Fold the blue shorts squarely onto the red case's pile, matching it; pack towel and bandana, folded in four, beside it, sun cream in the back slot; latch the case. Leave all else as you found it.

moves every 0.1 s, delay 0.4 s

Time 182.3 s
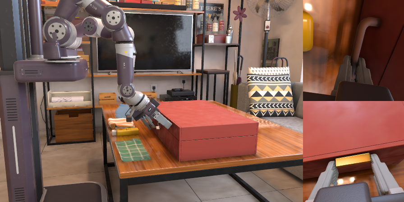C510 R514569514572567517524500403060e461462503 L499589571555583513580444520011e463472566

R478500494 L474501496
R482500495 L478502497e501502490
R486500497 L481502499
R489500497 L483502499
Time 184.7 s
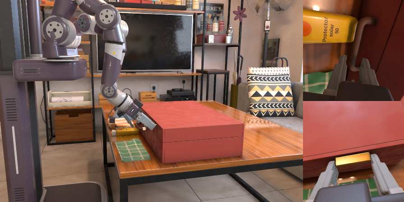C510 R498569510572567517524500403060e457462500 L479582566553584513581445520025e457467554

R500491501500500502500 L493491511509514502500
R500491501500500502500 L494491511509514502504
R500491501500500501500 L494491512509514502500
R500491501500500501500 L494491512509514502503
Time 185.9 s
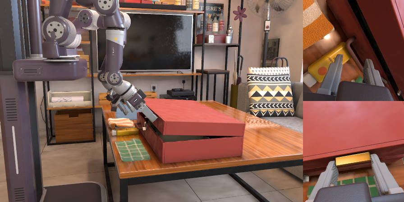C510 R499561510565574516524500403060e456450501 L471570580553584513576459450042e459457564

R505485502499500503500 L498493517509514501500
R505485502499500503500 L498494518510514501500
R505485502499500503500 L499494518510514501500
R506485502499500503500 L498494517509514502503
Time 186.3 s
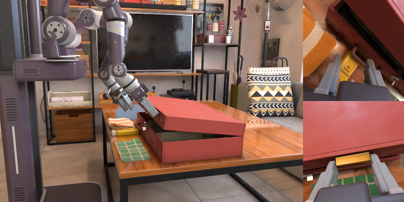C510 R501555510560579515524500403060e454442501 L470568587554583513564470429045e461455572

R506485502499500503500 L498494517509514502500
R506485503500500503500 L498494517509514501500
R505485502500500503500 L498493517509514501500
R505486502499500502500 L499494516509514501500
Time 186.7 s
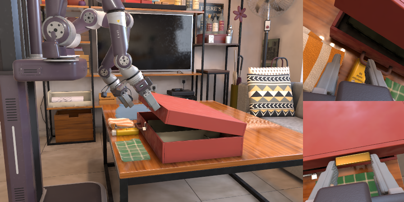C510 R502549511554583513524500403060e452435502 L470565594555583513547483413048e463454583

R502492502500500501500 L499496510506508501500
L499498504502502500503
R500498501 L499499501500500500500
L499500500
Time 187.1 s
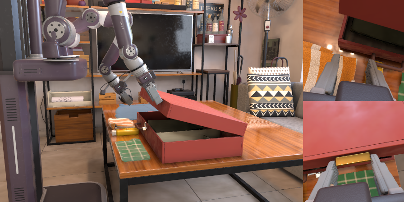C510 R504543511549586512524500403060e450429502 L469562602556582513527497404048e462452595

hold
hold
R502494502499500501500 L505498503501500494500
R505488503498500503500 L510496506503500488500
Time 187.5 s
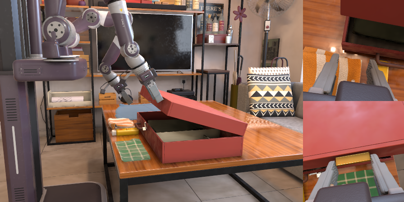C510 R505542511548587512524500403060e450428502 L469562603556582513522500402051e462451599

R507486503498500504500 L512495508503500486500
R507486503498500503500 L512495509503500486500
R508487503498501503500e500495502 L511496508503500486500e504525507
R508486503497501503500 L512496508504500485500
R508486503497501502500 L512495508504500485500
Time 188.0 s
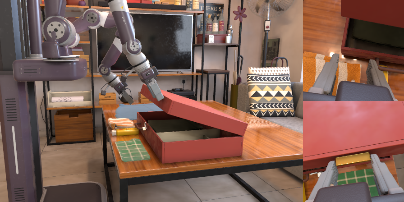C510 R506539511546588510523499403060e450426503 L472561604563577514522500402051e462454600

R509486503497501502500 L511495507503500486500
R508488503499500502500 L510495506502500488500
R507490503499500502500 L511495505502500489500
R508491502499500502500 L510495505502500490500
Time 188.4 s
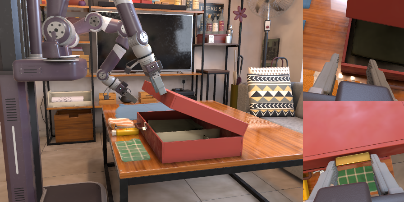C510 R508534512539592508523499403060e452420504 L477560608577561518522500402051e463464603

R509491501499500502500 L512494505503500489500
R510489502499500503500 L516493506503500487500
R512486503499500504500e499497500 L519492507503500485500
R513484504499499505500 L519492508504500484500
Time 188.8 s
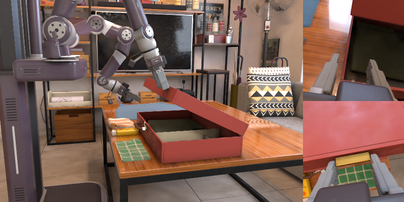C510 R511529513535594505522497403060e458414506 L483558610587545520522500402051e463471606

R514482504500499505500 L518492508504500485500
R511487504500499503500 L519489507504500485500
R512488504500499503500 L520489506504500484497e495516500
R515485505500499505500e504502501 L525487506504500483500e492513498
